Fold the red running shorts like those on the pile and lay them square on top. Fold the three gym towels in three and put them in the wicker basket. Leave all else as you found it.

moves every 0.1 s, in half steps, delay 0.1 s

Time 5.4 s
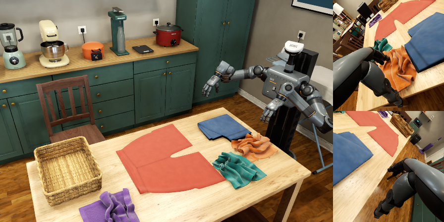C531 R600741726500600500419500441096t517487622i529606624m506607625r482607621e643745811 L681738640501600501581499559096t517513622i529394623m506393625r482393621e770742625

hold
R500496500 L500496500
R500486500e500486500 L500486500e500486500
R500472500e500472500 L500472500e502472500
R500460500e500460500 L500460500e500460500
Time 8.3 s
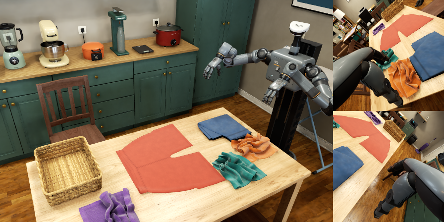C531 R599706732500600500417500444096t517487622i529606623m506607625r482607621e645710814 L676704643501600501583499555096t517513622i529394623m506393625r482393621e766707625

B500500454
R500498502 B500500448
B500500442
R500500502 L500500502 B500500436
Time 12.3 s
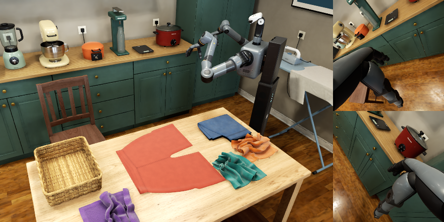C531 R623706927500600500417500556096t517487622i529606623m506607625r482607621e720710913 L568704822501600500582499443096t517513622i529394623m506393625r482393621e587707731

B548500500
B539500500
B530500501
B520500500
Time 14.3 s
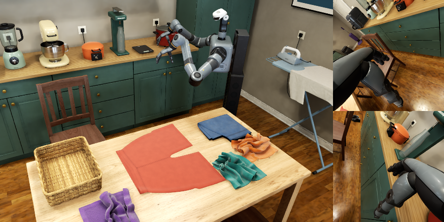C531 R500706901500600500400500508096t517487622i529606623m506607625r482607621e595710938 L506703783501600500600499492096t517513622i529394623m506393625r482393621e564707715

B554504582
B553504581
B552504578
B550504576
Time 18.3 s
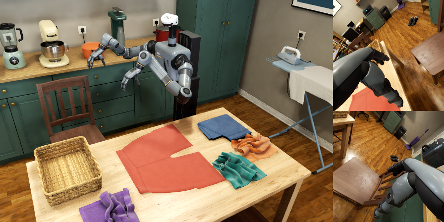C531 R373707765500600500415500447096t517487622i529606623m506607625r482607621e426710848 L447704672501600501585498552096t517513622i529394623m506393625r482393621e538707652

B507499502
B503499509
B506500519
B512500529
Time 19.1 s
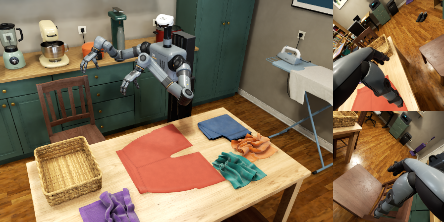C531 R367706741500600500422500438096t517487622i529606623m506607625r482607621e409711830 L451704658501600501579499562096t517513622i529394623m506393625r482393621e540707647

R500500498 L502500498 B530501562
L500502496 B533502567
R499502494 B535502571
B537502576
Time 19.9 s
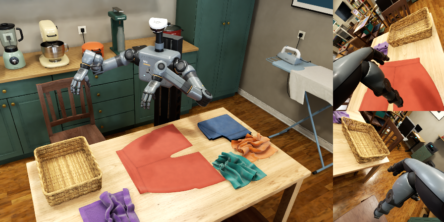C531 R373706663500600500452500412096t517487622i529606623m506607625r482607621e376710758 L482703619500600501549499587096t517513622i529394623m506393625r482393621e569707643

B541503585
B541503584
B540503582
B539503579
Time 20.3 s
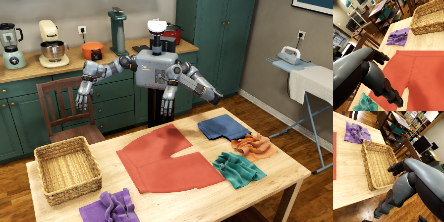C531 R395706612500600500478500402096t517487622i529606623m506607625r482607621e371710711 L512703601500600501523499597096t517513622i529394623m506393625r482393621e587707647

B538503576
B536503571
B533503566
B530502560
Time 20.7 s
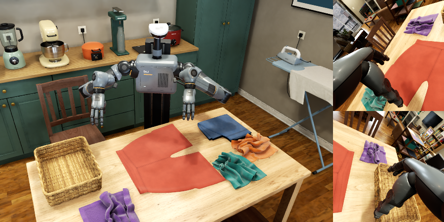C531 R422706577500600500500500400096t517487622i529606623m506607625r482607621e378710667 L540703592500600501500499600096t517513622i529394623m506393625r482393621e602707655

R500498504 B527502553
R498498504 B524502547
L498498502 B521502542
L498500502 B517501533
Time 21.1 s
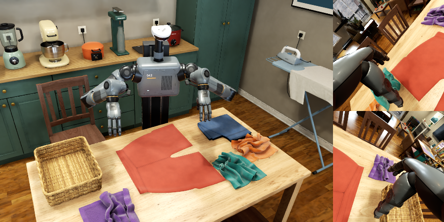C531 R446706556500600500516500401096t517487622i529606623m506607625r482607621e388710636 L560703590499600501484499599096t517513622i529394623m506393625r482393621e612707662

R498500502 B513501525
L496498502 B509501518
B505501511
R498498502 B505501504
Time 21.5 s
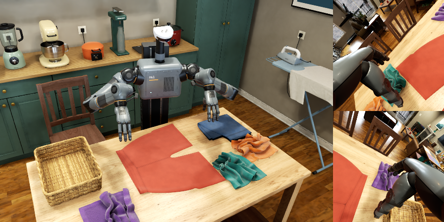C531 R457706548500600500523500403096t517487622i529606623m506607625r482607621e395710622 L568703590499600501478499597096t517513622i529394623m506393625r482393621e616707666

R498498502 B512501501
B520501500
B521501498
hold
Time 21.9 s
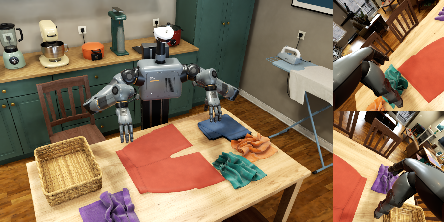C531 R460706543500600499524499403096t517487622i529606623m506607625r482607621e398710616 L570703585500600501476499597096t517513622i529394623m506393625r482393621e618707663

hold
hold
hold
hold
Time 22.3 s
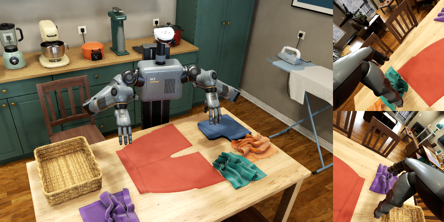C531 R458706542500600499523499403096t517487622i529606623m506607625r482607621e397710614 L569703583500600501478499598096t517513622i529394623m506393625r482393621e618707658

hold
hold
hold
hold
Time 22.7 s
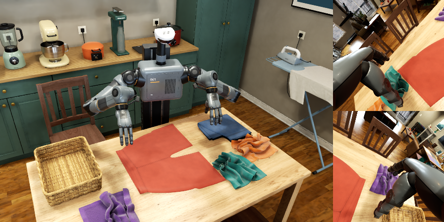C531 R459706541500600500523500403096t517487622i529606623m506607625r482607621e398710614 L570704582499600501477499597096t517513622i529394623m506393625r482393621e618707659

hold
R509508493t500503501i500497501m500497500r500497500 L503508486t500497501i500503501m500503500r500503500e506484503 B500500500
R517516490500498500500t500508502i499492501m500491500r501491500 L506516474500498500500t500492502i499508501m500509500r501509500e510476505
R525526486500496500500t500511501i499489501m500488500r501488500 L509524463500496500500t500489501i499511501m500512500r501512500e504484498
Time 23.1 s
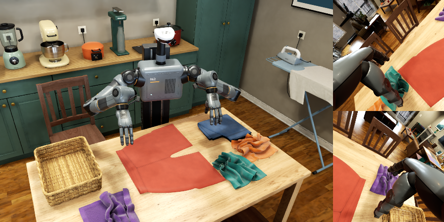C531 R460707541500600500524500403096t517489622i529604624m506605625r482605621e398711614 L570704581500600501477499597096t517511622i529396624m506395625r482395621e619706659

R532532483500494500500t500511501i499488500m500488500r501489500 L510530453500494500500t500489501i499512500m500512500r501512500
R538542477500492500500t500511500i499489500m500488500r501488500 L514540441500492500500t500489500i499511500m500512500r501512500
R543550474500492500500t500511500i499488500m500488500r501488500 L514550433498492500500t500489500i499512500m500512500r501512500
R545556474500492500500t500511500i500495500m500490500r501490500 L514554433498492500500t500489500i500505500m500510500r500506500
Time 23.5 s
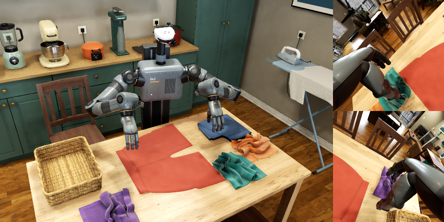C531 R467715536500600500528500404069t517503624i527588625m506589625r484589621e401712612 L573712570500600501472498596069t517497624i527412625m506411625r484411621e618704657

R542556478500492500500t500504500i500496500m500495500r500495500 L514556437498492500500t500496500i500504500m500505500r500505500
R538554479498492500500t500503500i500497500m500497500r500498500 L514558441498492500500t500497500i500503500m500503500r500503500
R534556481498492500500i500498500m500499500r500499500 L513558447498492500500i500502500m500501500
R532558483500492500500t500513499i499493499m500496499 L511560451498492500500t500487499i499507500m500504500e478528482
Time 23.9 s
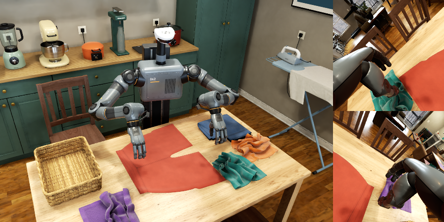C531 R476727531500600500534500406055t517510624i527582625m506582625r484582621e406716609 L576724557500600501466499594055t517490624i527418625m506418625r484418621e614708652

R528558484500492500500t499500500i500499500m500499500 L510562457498492500500t499500500i500501500m500501500r500501500e475530484
R523558486498492500500t500510499i500494500m500497500 L509564463498490500500t500490499i500506499m500503499
R521558490500492498500t500496500i500502500m500501500 L507564469498490500500t500504500i500498500m500499500
R517560492500492500500 L504566474500492500500
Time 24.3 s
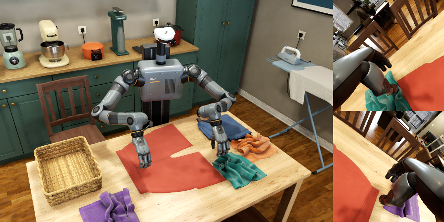C531 R482739528500600500540500408044t517518623i526578625m506579624r484581621e410720609 L578738548500600501460499592044t517482623i526423624m506421624r484419621e610713648

R513558493500492500500m500502500 L504566478500492500500
R509560495500490500500t500497500 L503566484498492500500t500503500m500499500
R504560496498492500500 L503568492498492500500
R502562500 L500570498
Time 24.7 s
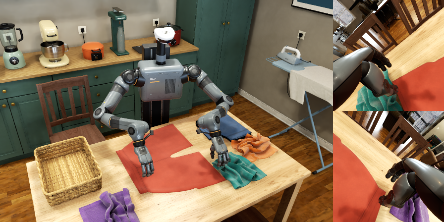C531 R485752526499600501546501411051t517513624i527580624m506581624r484581621e412724611 L579752544500600500455499589051t517487624i527419625m506419625r484419621e606718647

R502560502 L500568500
R500554502 L500564500e493516507
R500546500 L500554500e495512506
R500536500 L500540500e495510506
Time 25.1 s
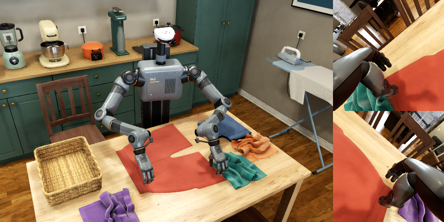C531 R485764526500600500546500411052t517513624i527581624m506581624r484581621e413728614 L579766543500600500454500589052t517487624i527419625m506419625r484419621e603723649

R500524502 L500530500
R498512502 L500516502
hold
R500498500500498500500
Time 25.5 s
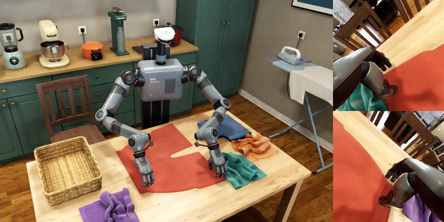C531 R485769527500600500546500411052t517513624i527581624m506581624r484581621e414729615 L579772544500600500454500589052t517487624i527419625m506419625r484419621e602724650

hold
hold
R500510500 L500506500
R500520500 L500514500
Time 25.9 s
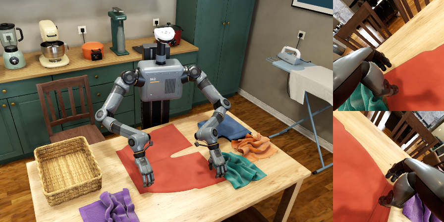C531 R485769526500600500547500412052t517513624i527581624m506581624r484581621e414729615 L579772544500600500454500589052t517487624i527419625m506419625r484419621e603724650

R500524500 L498518502
R500522500 L498516502
R500524502 L500516502
R500522502 L500516502
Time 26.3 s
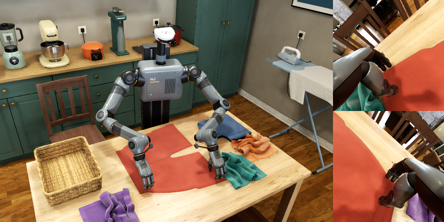C531 R485774526500600500547500412052t517513623i527581624m506581624r484581621e414730616 L579775544500600500454500589052t517487624i527419625m506419625r484419621e602726650

R500514500
L500504500
hold
hold
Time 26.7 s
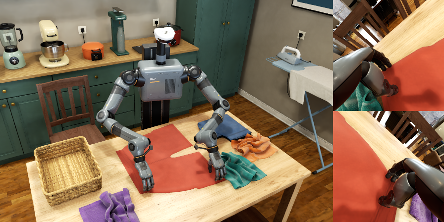C531 R485777526500600500547500412052t517513624i527581624m506581624r484581621e415731616 L579777544500600500454500589052t517487624i527419625m506419625r484419621e601726650

R500502502 L500502500
R500506500 L500506500
R500508500 L500508500
R500508500 L500508500
hold
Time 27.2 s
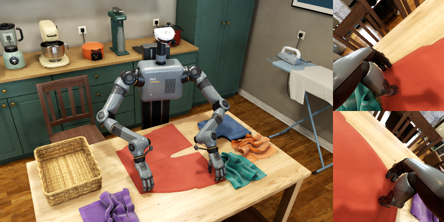C531 R485778526500600500547500412052t517513624i527581624m506581624r484581621e415732616 L579778544500600500454500589052t517487624i527419625m506419625r484419621e601727650

hold
hold
R500504500 L498502502
L498504504
R500506500 L498506504
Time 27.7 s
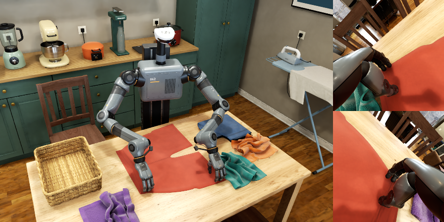C531 R485778526500600500547500412052t517512623i527581624m506581624r484581621e415732616 L579779544500600500454500589052t517487624i527419625m506419625r484419621e601727650

Rm500501501
L500504500
L500502500
Ri500501501
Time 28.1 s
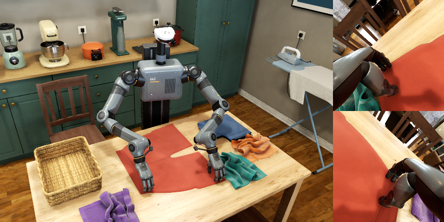C531 R485778526500600499547500412052t517512623i527580624m506581624r484581621e415732616 L578779545500600500454500589052t517487624i527419625m506419625r484419621e601727651

hold
hold
L500502498
Rm500502501 L500506498
hold
